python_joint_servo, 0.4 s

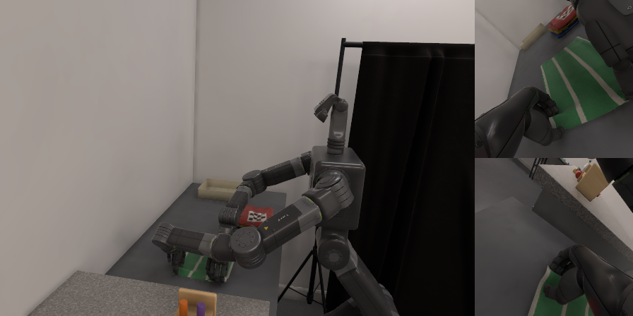R joints 67 -3 -94 77 69 -46 -4, 370 211 15, 0 -2 -100, 9 100 -2, 31, tips 15 23 124, 21 69 125, 4 68 125, -13 68 122, -28 70 109. L joints 59 32 -59 56 99 -73 -78, 546 198 16, 1 -3 -100, -4 100 -3, 29, tips 15 -23 125, 21 -67 126, 4 -68 125, -12 -68 122, -28 -69 109. Torso joints 315. Base. Camera 178 1270 760, 15 -96 -26, -98 -17 6
right.servo_j([1.175, -0.052, -1.637, 1.337, 1.207, -0.808, -0.075])
right.gripper.move(0.031)
right.move_thumb(0.015, 0.023, 0.124)
right.move_index(0.021, 0.069, 0.125)
right.move_middle(0.004, 0.068, 0.125)
right.move_ring(-0.013, 0.068, 0.122)
right.move_little(-0.028, 0.070, 0.109)
left.servo_j([1.027, 0.560, -1.031, 0.973, 1.727, -1.271, -1.364])
left.gripper.move(0.029)
left.move_thumb(0.015, -0.023, 0.125)
left.move_index(0.021, -0.067, 0.126)
left.move_middle(0.004, -0.068, 0.125)
left.move_ring(-0.012, -0.068, 0.122)
left.move_little(-0.028, -0.069, 0.109)
torso.move(0.315)
base.move(0.000, 0.000, 0.000)

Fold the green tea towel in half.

right.servo_j([1.172, -0.034, -1.637, 1.351, 1.206, -0.805, -0.077])
right.gripper.move(0.017)
right.move_thumb(0.015, 0.030, 0.124)
right.move_index(0.021, 0.063, 0.125)
right.move_middle(0.004, 0.060, 0.125)
right.move_ring(-0.013, 0.060, 0.122)
right.move_little(-0.028, 0.061, 0.109)
left.servo_j([1.023, 0.553, -1.033, 0.976, 1.721, -1.264, -1.357])
left.gripper.move(0.012)
left.move_thumb(0.015, -0.032, 0.125)
left.move_index(0.021, -0.055, 0.125)
left.move_middle(0.004, -0.059, 0.125)
left.move_ring(-0.012, -0.060, 0.122)
left.move_little(-0.028, -0.061, 0.109)
